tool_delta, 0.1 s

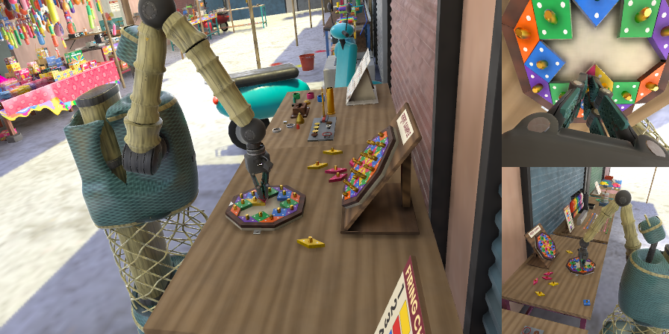R -60 660 1236, -1 100 -1, -97 -1 -24, 6. Base. Camera 707, -6 41 91, 99 15 0

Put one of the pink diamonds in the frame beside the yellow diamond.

R499500504500500500510 B500500500
